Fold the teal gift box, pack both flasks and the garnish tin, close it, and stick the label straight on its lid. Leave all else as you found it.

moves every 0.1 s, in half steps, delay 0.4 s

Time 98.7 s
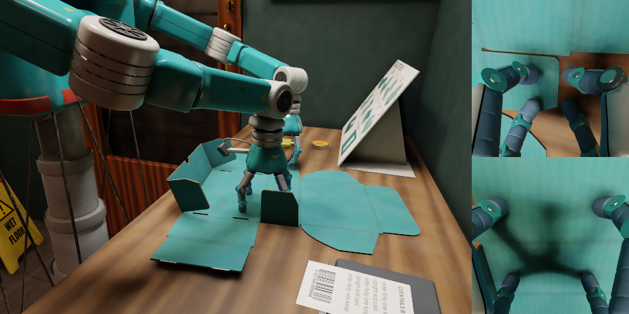C521 R513579397501600500582500557096t500445623i554500623m500554623r445500623e460507352 L529580453497598483442512581032t500523623i523500623m500477623r477500623e485507515

Ri506500500 L499506489
hold
Lt500502501
hold
L498506492495500503500
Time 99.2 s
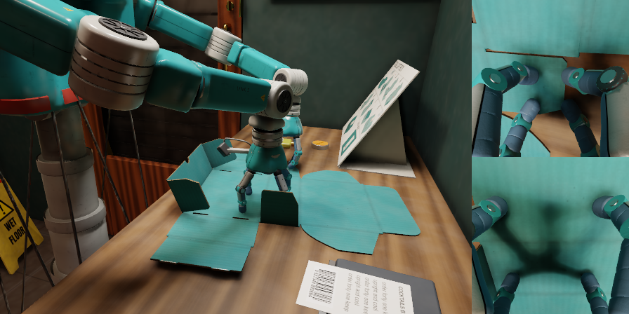C521 R513579397501600500582500557096t500445623i554500623m500554623r445500623e460507352 L529580452498599484442512581032t500522623i523500623m500477623r476500623e485507513

L498504492482502505500r501500501
L499502494469502506500
L500502496460500506500r502500501
Ri507500500 L500502496458500507500
L499504494461502508500
L499504494461502508500r503500500
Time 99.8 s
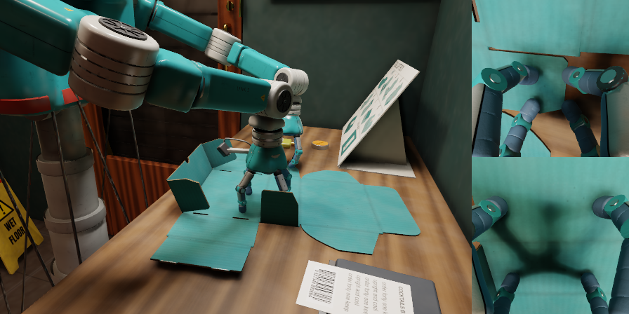C521 R513579397501600500582500557096t500445623i554500623m500554623r445500623e460507352 L529580452496597477442516580033t500523623i523500623m500477623r475500623e485508514

L499504494460502506500
L499502494460502506500
L499498494463502507500t500502501
L500494491467502506500
Rr496500500 L500490491472502504500r504500499
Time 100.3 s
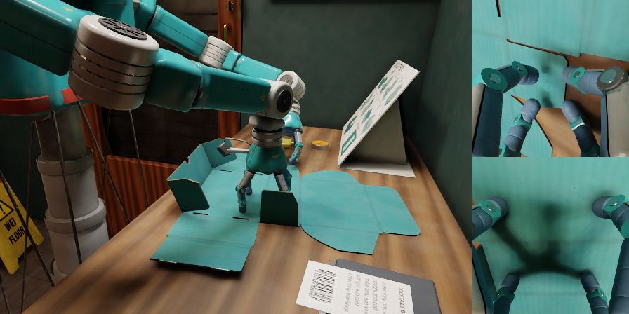C521 R513579397501600500582500557096t500445623i554500623m500554623r445500623e460507352 L529579453491581443440541568033t500523623i523500623m500477623r476500624e478516524

L499482489477502503500
Ri508500499 L499478485
L497476481t500499499r505500499
L496474475500504500500
Ri507500500 L495474473504504500500e511484503
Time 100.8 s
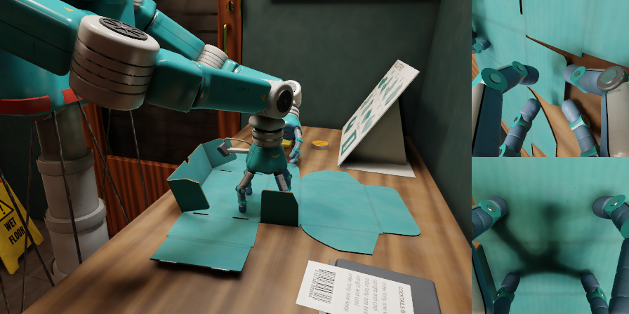C521 R513579397501600500582500557096t500445623i554500623m500554623r445500623e460507352 L529577454488565425438554557034t500525624i523500623m500477623r475500624e474521524

L494484476t500499500
hold
hold
Lr502500501
L494500485
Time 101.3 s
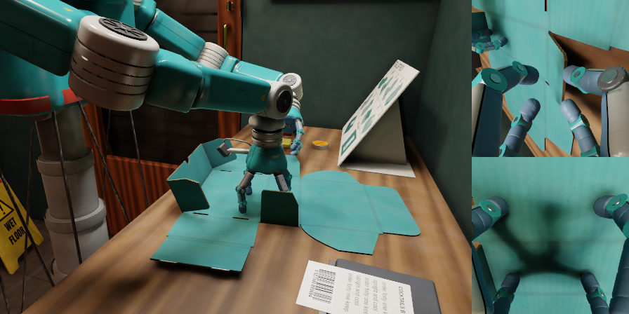C521 R513579397501600500582499557096t500445623i555500622m500554623r445500623e460507352 L529571452488565425438554557033t500524623i523500623m500477623r478500622e475519526

Rr495500501 L493494479
Ri506500501 L493486470r501500502
Rm500501500 L491486462503504501500r500500502
L488490457507504501500
L484494458518502499500r496500503
L483496461527502495500t500499499i498500499m500502499r496500503
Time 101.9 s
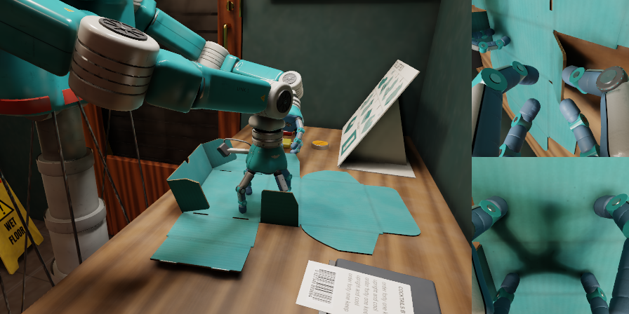C521 R513579397501600500582499557096t500445623i555500623m500554623r445500623e460507352 L529569451488565425438554557033t500523623i523500623m500477623r479500622e475518527

L495486462531500490500t500499500i499500500m500501500r498500501
L495492457535498488500t500497500i497500500m500503500r501500500
L493500454535498490500t500496499i495500498m500506498r508500497
L492506456535498490500t500495498i492500497m500508497r511500496
L493510458535498490500r510500496
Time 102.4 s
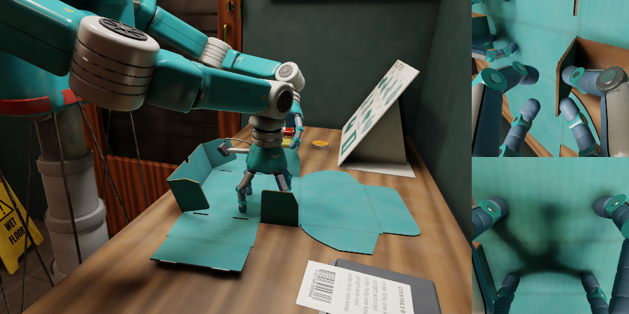C521 R513579397501600500582500557096t500445623i555500623m500555623r446500623e460507352 L527566441491576436441548565032t500523623i522500623m500477623r478500624e480512523

L493516458535498488500
L494522460533498489500
L494528464531496490500r502500499
L495534471523496492500t500498500i496500499m500503499r504500499
L497536474513498495500t500497499i494500498m500505498r505500498
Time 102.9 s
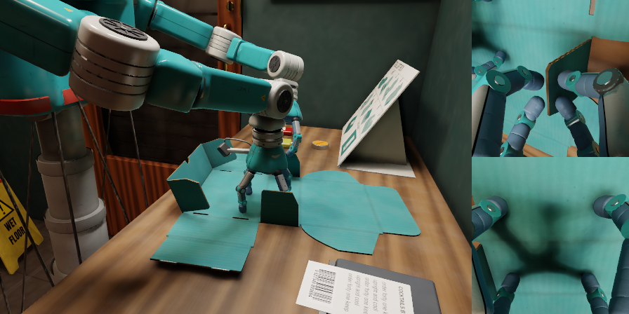C521 R513579397501600500582500557096t500445623i555500623m500555623r445500623e460507352 L525567432500592461444532576020t500518621i516500621m500484621r485500621e486506512

L499536482t500498500i496500499m500503499r502500500
L501532488
L503514496i496500498m500504498r501500500
L505488504t500498500i494500497m500504499r502500499e506488506
L505472513t500497499i492500496m500504498r504500498
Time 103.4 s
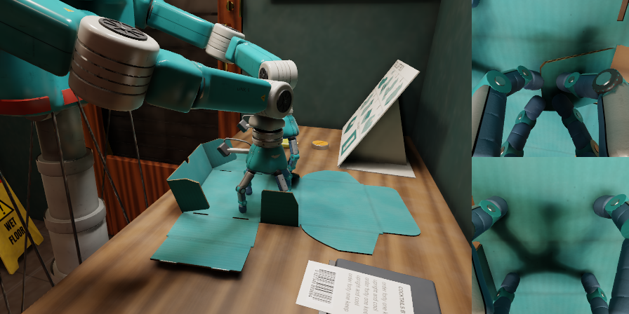C521 R513579397501600500582499557096t500445623i555500623m500555623r446500623e460507352 L523574423509598484444518581019t500516621i517500622m500484622r489500620e487505495

Ri506500500r495500500 L506466519i493500497
L509466529502500504500t500501500i496500498m500499500r499500500
L511470537502500508500t500506502i503500501m500492503r491500503
L512478543502500508500t500510503i507500502m500488504r485500504
L511488549502500508500i508500503m500488504r486500504
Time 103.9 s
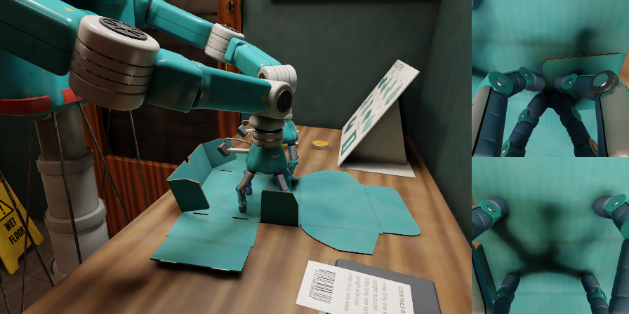C521 R513579397501600500582499557096t500445623i555500623m500555623r446500623e460507352 L523575422510598484445519581011t500514621i515500621m500489619r491500619e487504494

Ri505500500 L509498550504500507500t500508501i510500502m500490502r489500502
L506504549505500509500i509500502m500494501r493500501
L500486546507500508500i506500502
L492466541508502507500t500500501i502500502r499500501
L485456540505502504500t500499500i500500501
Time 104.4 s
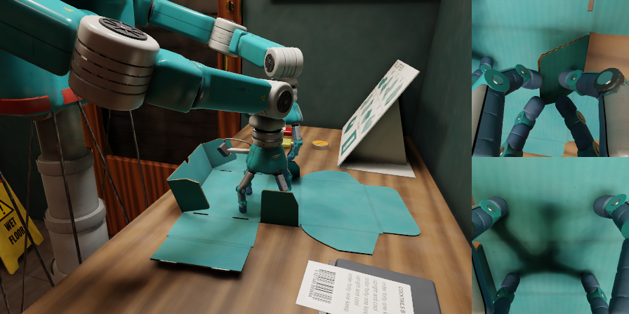C521 R513579397501600500582499557096t500445623i555500623m500555623r446500623e460507352 L526566430505599484443516581026t500521623i519500621m500481622r482500622e489500502

Rm500499500 L480460552502500504500i496500499m500501500r501500500
Rr495500501 L474482573497500504500t500497499i493500498m500505499r505500499e488482582
L470498587495500503500t500499500i495500499m500501500r501500500e474492598
Ri505500501 L466508593494500501500t500497499i495500498m500504498r505500498e464498601
L464512593494500501500t500501500i499500500m500499500r499500500
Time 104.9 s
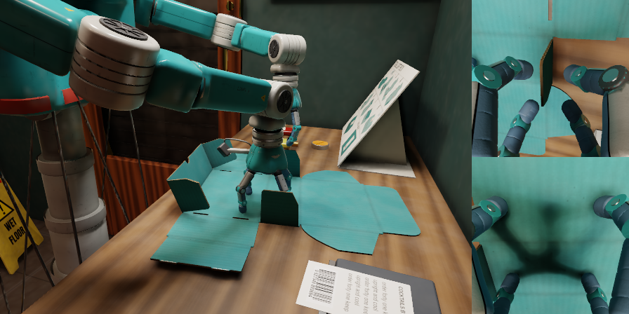C521 R513579397501600500582499557096t500445623i555500623m500555623r445500623e460507352 L524559441499599488443510582036t500525623i529500624m500475623r475500623e489496511

L463520591
L464526588i501500501m500498501
L465526578t500501501
L470522566
L484514538
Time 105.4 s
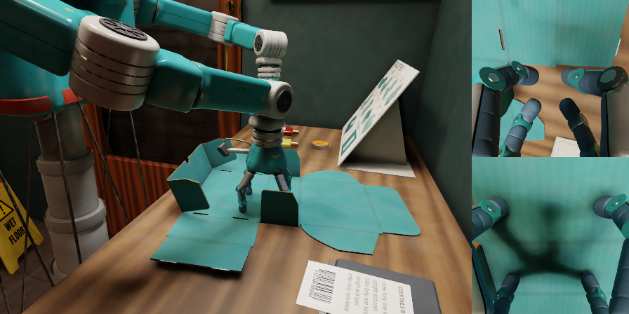C521 R513579397501600500582499557096t500445623i555500623m500554623r445500623e460507352 L515558464498599483442513581030t500522622i523500622m500479622r479500622e482494536

L498504513
hold
hold
R495504498
R490488499t500499500i506500500m500501500 L502506499
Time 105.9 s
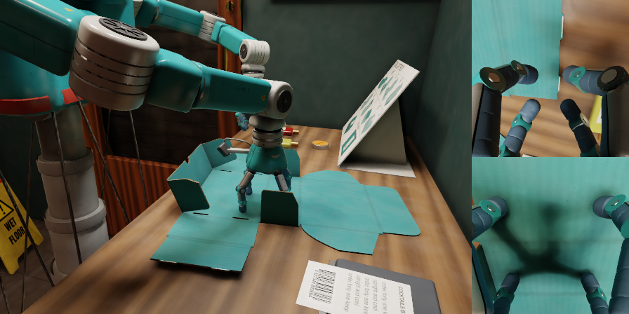C521 R513579397501600500582499557096t500445623i554500623m500554623r445500623e460507352 L506564482497598483442513581034t500524623i524500623m500477623r477500623e471493552

R470480496r496500500 L499536494
R449478498t500498500i499500499m500502500r500500499 L494564489
R432488496i497500499r502500499 L493564490
R426496494t500498500m500502500e485504451 L497550495
R436502496i499500500r501500500 L499534498
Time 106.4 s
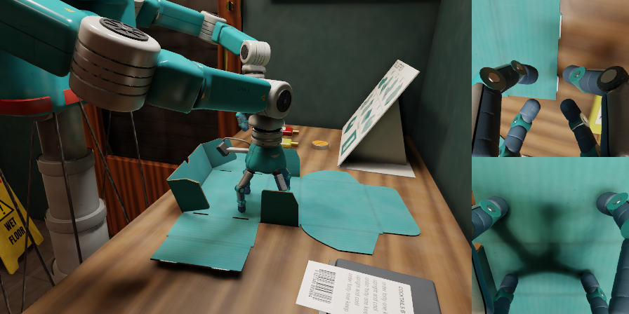C521 R512579397500600500582500557096t500445623i559500624m500554623r442500624e460507351 L507565482497598483442512581034t500524623i524500623m500477623r477500623e471493551

R453506498 L497522499
R472514499 L496512493
R490520499 L497504486
R500522500 L495504482
R500520500 L496504484
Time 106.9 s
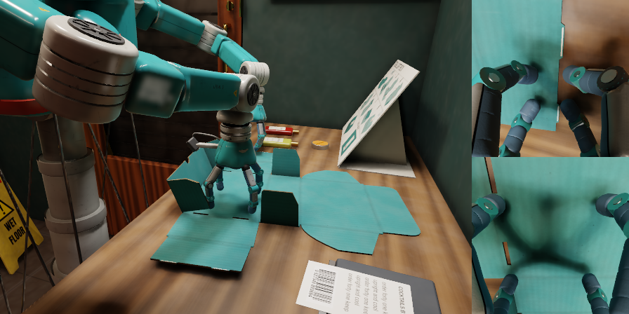C521 R496577396500600500582500557100t500443623i557500623m500556623r443500623e456508338 L506579480497598483442512581034t500524623i524500623m500477623r477500623e471502548

R500522500 L497504486
Rr501500501
hold
Rt500500501m500501501
Ri499500501r502500501 L496504488494502501500
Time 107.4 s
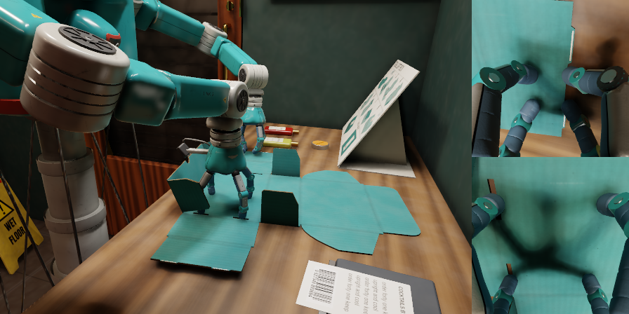C521 R493580396501600500582499557100t500443623i557500622m500556623r442500623e454510337 L506580478498599484442512581033t500523623i524500623m500477623r476500623e472503546

Rm500502501 L497504490481502503500r502500500
Rr502500501 L498502492467502506500
Ri499500501 L499502494461502508500t500501501
Rt500502500 L499502494459502509500r503500500
Rm500504500 L498502492459500509500
Ri499500501r503500501 L498502492458500507500
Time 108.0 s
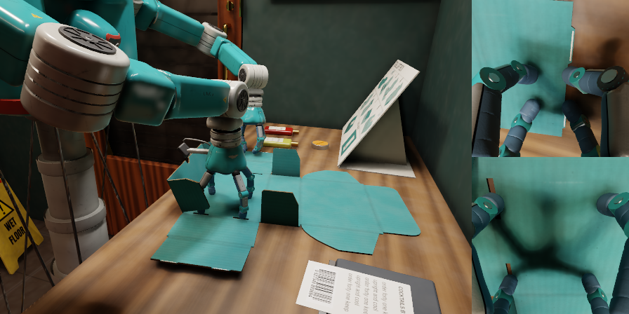C521 R493579396501600500582499557100t500442623i558500623m500556623r442500623e454510337 L506580479497598480442515580033t500523623i524500623m500477623r475500623e471503547

Rm500505500 L498500492460502506500
Ri499500502 L497498490464502506500r504500500
Rt500503501 L499490489469502506500t500502501e483520502
Rm500505500 L498484488473500505500
Ri499500501 L500476487475500504500r506500500
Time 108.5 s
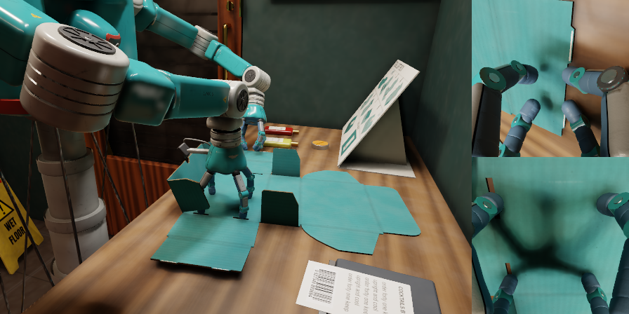C521 R493579396501600500582499557100t500442623i558500623m500555623r442500623e454510337 L506579480491585449441537572033t500523623i524500623m500477623r475500623e463506554

R497522499m500499500 L499474485475502504500r506500499
Rm500499500r504500501 L497472481479502503500r507500499
Rt500506500i493500501m500493501r509500501 L496470475485502501500
Rt500509500i489500501m500489501r513500501 L494472469494502501500t500499500
L493474463503502501500r508500498
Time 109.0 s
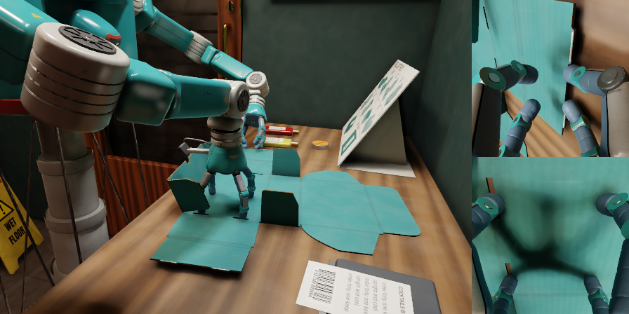C521 R493579396500600500582500557104t500442624i557500623m500560623r442500623e454510337 L506575481488568428438551559034t500525624i524500623m500477623r474500624e457511557

L492478456511502499500
Rt500503501i492500501m500493501r509500501 L491484455515502499500r505500499
Rt500501500i495500500m500495500r506500501 L492500461514502497500t500495499i492500498m500507498r506500498
Ri497500500m500497500r504500500 L494518469514500497500t500489496i484500493m500515494r513500494
Rt500499500i499500500m500499500r502500500 L496530475512500498500t500483492i474500486m500525487r522500487
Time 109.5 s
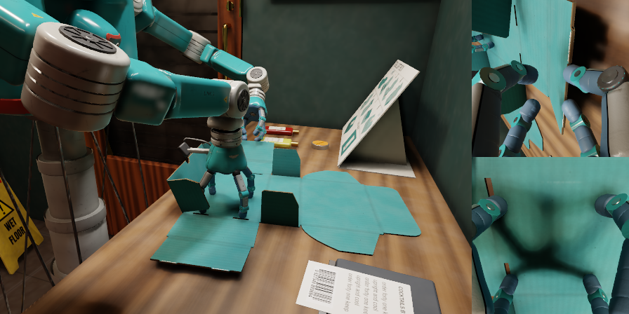C521 R493579396501600500582500557098t500446623i556500623m500557623r444500623e454510337 L506568477488566426438553558034t500524623i524500623m500477623r478500623e458507558

Rr501500501 L498528476512500498500t500481490i472500482m500527482r526500483
Ri503500501 L498520480t500487494i480500487m500520486
Rt500499500m500502500r500500501 Lt500493499i485500491m500516490r515500491
Ri504500501 L503502496t500491497m500517490r516500490
Lt500510508i510500508m500491508r490500508
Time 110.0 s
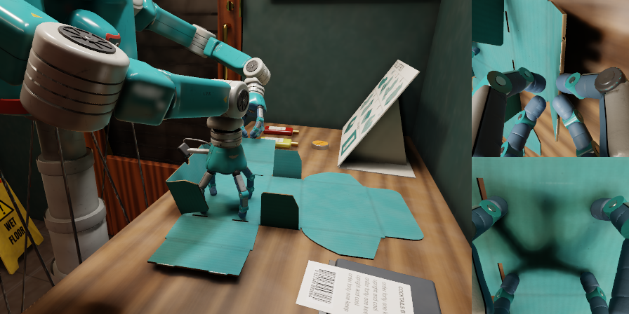C521 R493579396501600500582499557095t500445623i552500622m500553623r445500623e454510337 L505569474488577437440545566010t500513617i511500618m500489618r491500617e462504556

Rr500500501 Lt500507507i507500507m500494507r493500507
Rm500502500 Lt500505505i505500506m500496505r495500506
Lt500499502i500500503m500501502r500500503
Lt500495500i496500500m500505500r504500500
Lt500495500i495500500m500505500r505500500
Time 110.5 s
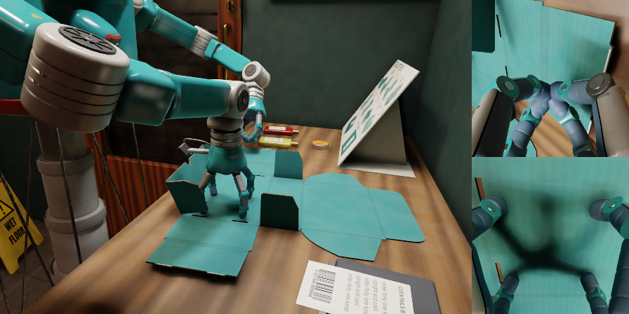C521 R493579396501600500582499557096t500445623i551500623m500554623r444500623e454510337 L504571471489579439440544567006t500510620i508500619m500491620r493500619e463506554

Lt500495500i494500500m500506500r506500500
Lt500495500i495500500m500506500r505500500
Rt500499500 Lt500495499i494500499m500506499r505500499
Rm500502500 Lt500495499i496500498m500505498r504500498
R502498499500500500500 Lt500495497i491500495m500509495r509500495
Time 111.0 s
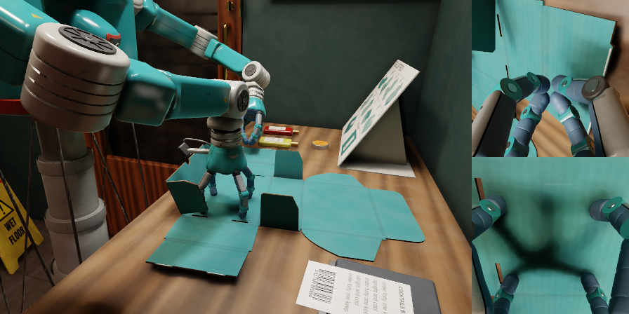C521 R493579396501600500582499557097t500444623i551500623m500554623r444500623e454510337 L504571471489579439440544567006t500510623i509500623m500491623r492500623e463506554

Lt500495497
Ri504500500 Lt500495497i491500496r509500496
Rr499500500 Lm500509496
R498500501
R498504501i502500500m500501500r499500500
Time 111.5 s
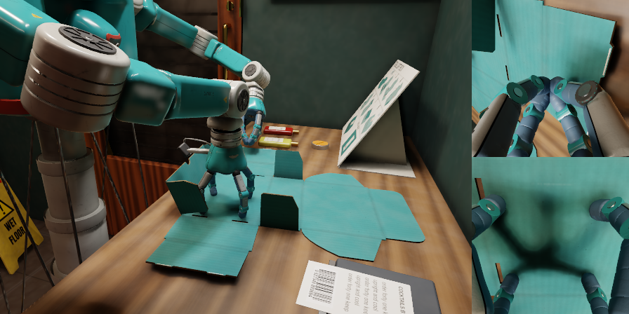C521 R493579396501600500582500557099t500444623i552500623m500556623r444500623e454510337 L504571471489579439440544567002t500508624i507500624m500492625r493500624e463506554

R494514501501500502500i502500500 L496498502
R492522502i503500500r499500500 L494498501m500508495
Li492500495
R493522499i505500500 L500500500
Rt500499500i506500500 Li493500496
hold
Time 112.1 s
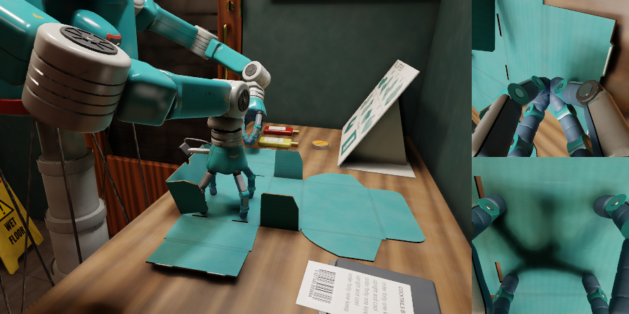C521 R493579396501600500582499557100t500443623i555500623m500557623r443500623e454510337 L504571472489579439440544567002t500508624i506500624m500493625r494500625e463505554

Ri507500500 Lm500508496r508500495
Ri508500500r501500501
L500498500
Ri509500500 L498498501t500496497r507500496
Rm500501500r502500501 Lm500507496
Ri510500500
Ri511500500
Rr502500502
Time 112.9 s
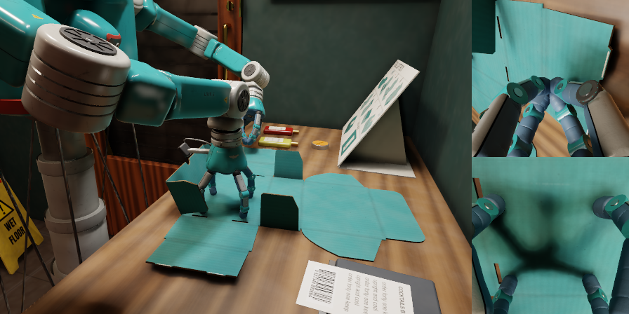C521 R493579396501600500582499557100t500443623i554500623m500557623r442500622e454510337 L504571472489579439440544567002t500508624i506500624m500493624r494500624e463505555

Ri512500500 L504498503t500497499i495500497m500506497r505500497
Rr502500502 L507496508t500499499i499500498m500502498r501500498
Ri512500499 L507496510t500505500i506500499m500494499r493500499
L507496512t500502499i503500499m500497499r496500499
L507496512497502499500t500508500i509500500m500491500r491500500
Ri511500498 L508496511t500502500i504500500m500497500r496500500
Ri509500499 L507498510498502501500t500508500i509500500m500492500r492500500
